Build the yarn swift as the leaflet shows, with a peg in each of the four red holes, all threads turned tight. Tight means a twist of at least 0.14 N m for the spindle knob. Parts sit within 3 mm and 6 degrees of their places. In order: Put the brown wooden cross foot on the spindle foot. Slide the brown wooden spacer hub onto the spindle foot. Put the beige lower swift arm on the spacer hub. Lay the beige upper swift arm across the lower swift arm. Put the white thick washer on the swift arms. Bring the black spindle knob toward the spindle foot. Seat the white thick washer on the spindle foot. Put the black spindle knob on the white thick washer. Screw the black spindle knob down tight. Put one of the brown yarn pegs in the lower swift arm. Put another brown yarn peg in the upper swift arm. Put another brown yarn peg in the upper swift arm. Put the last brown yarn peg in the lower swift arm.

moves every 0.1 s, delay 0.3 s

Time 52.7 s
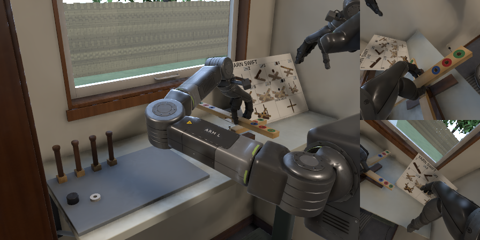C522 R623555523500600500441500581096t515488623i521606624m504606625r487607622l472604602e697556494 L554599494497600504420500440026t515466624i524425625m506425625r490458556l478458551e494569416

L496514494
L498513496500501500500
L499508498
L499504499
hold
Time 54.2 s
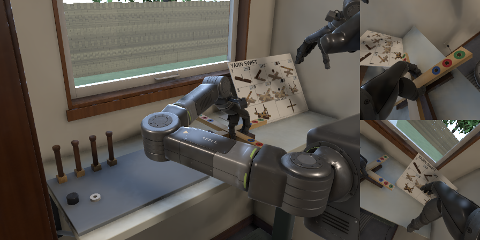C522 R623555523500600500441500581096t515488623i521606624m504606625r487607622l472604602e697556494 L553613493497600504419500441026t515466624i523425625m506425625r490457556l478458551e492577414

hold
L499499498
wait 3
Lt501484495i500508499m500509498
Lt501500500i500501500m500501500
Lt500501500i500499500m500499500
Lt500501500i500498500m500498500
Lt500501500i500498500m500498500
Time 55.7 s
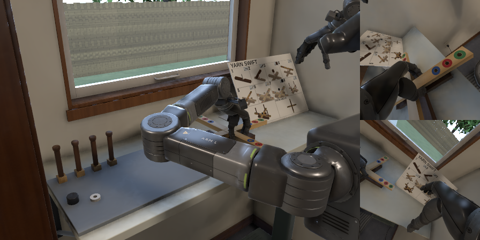C522 R623555523500600500441500581096t515488623i521606624m504606625r487607622l472604602e697556494 L553614492497600504419500441034t514470624i523422625m506421625r490457556l478458551e492577414

Li501503500m500503500r500500503l500500502
Lt501501500i500504500m500503500r500500502
L500495499i500504500r500500502l501500502
L500487499r500500502
L500477499m500501500r500500502l500500502
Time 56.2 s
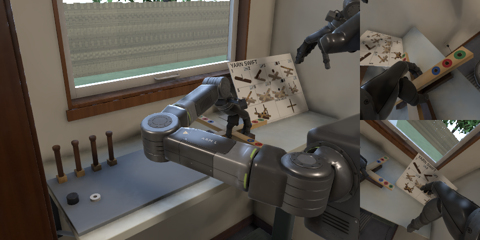C522 R623555523500600500441500581096t515488623i521606624m504606625r487607622l472604602e697556494 L553614492497600504419500441055t514487624i524416625m506418625r490460563l478460556e492577414

L499469498r500500502
L499469498l500500501
L499475498
L500484499
Ll501501501
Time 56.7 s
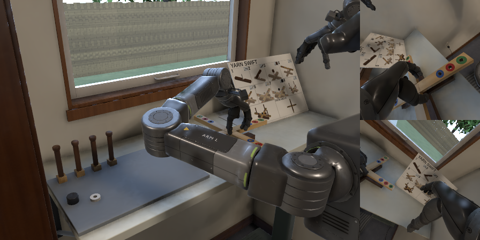C522 R623555523500600500441500581096t515488623i521606624m504606625r487607622l472604602e697556494 L553606492497600504419500441053t515487624i524419625m506419625r490460565l478460559e492574414

L500497499
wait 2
Li500499501
Lt500506501i498492502m499511495
Lt500515501i495484501m499527481
Lt500521499i495480499m500534462
Lt500519498i494483497m501524457
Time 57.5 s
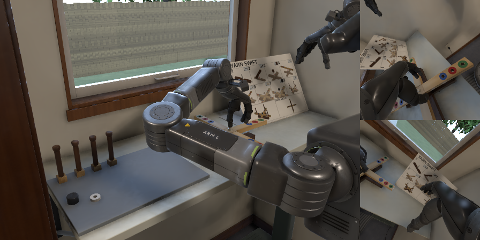C522 R623555523500600500441500581096t515488623i521606624m504606625r487607622l472604602e697556494 L553599492497600504419500441053t515487624i524419625m506419625r490460566l479461560e493571415

Li495491497m501511469
hold
Lm500501495
Li500499500
hold
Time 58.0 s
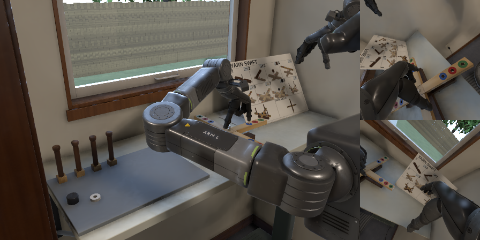C522 R623555523500600500441500581096t515488623i521606624m504606625r487607622l472604602e697556494 L553599492497600504419500441070t515511623i516396624m506456579r490460566l479461560e493571415

L499499498500499500500t500494502i500506502
L491500493500495500500t500489501i500512502e494496490
L480502486500489500500t500485500
L469504479500483499500i500511497
L463506474500480499500t500491494i500510491
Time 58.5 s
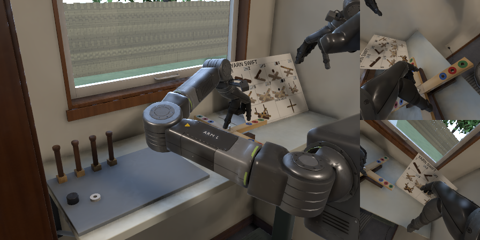C522 R623555523500600500441500581096t515488623i521606624m504606625r487607622l472604602e697556494 L553599492497600504420500440070t515511623i515395624m506457574r490460566l479461560e493571415

L461506473500479499500t500490489i500512486
L462506473500479500500t501489484i501511485e484500457
L462506474500479500500t501491487i501509490e487499457
L462505474500479499500t500496493i501503496
L461506474500479499500t500497497i500502499
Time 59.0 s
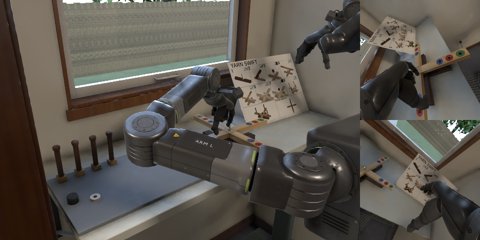C522 R623555522500600500441500581096t515488623i521606624m504606625r487607622l472604602e697556494 L537602482497600503441501419037t515490617i515418615m506457574r490460566l479461560e485571399

L462506474500479500500t500499499i501503499
L462506474500479500500t500497500i501506499m500500498r500500499l500499499
L462506473499479500500t500498500i500501500m500499500r500500499l500499500
L461506473499479499500t500499500m500500501r500501500
L462506474500479499500m500500501r500500501
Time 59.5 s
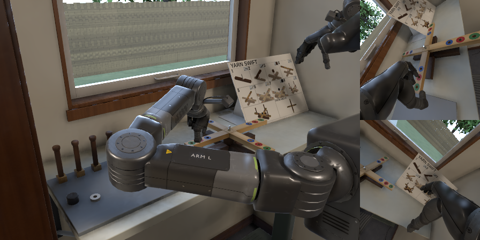C522 R623555522500600500441500581096t515488623i521606624m504606625r487607622l472604602e697556494 L518606470497600503474502404026t516482606i517426607m506457574r490460566l479461560e479572378

L462506474500479500500l500501500e503502467
L462506474500479500500i500499500
L462505474500479500500
L462506474500478500500
L462506474500479500500
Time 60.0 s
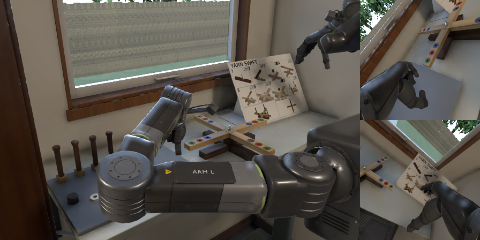C522 R623555522500600500441500581096t515488623i521606624m504606625r487607622l472604602e697556494 L499609457497600501510501400025t516481606i516426607m506456574r490460566l479461560e479575360

L462506475500479500500
L462506475500479500500
L462506474500479499500
L462506474500479499500
L462506474500478500500
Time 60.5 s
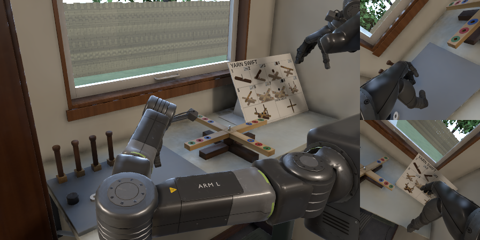C522 R623555522500600500441500581096t515488623i521606624m504606625r487607622l472604602e697556494 L482612446498600501541502409025t516481606i516425607m506456574r490460567l478461560e482577346

L463506475499479500500
L462506474499479500500
L462505474500479500500
L462506474500479500500
L467505478500481500500
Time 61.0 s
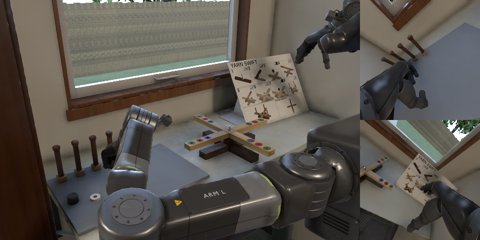C522 R623555522500600500441500581096t515488623i521606624m504606625r487607622l472604602e697556494 L461616432499600500573500432025t516481606i516425607m506456574r490460567l478461560e485579337

L473504482500484500500
L484502489500490500500
L493500495
hold
hold
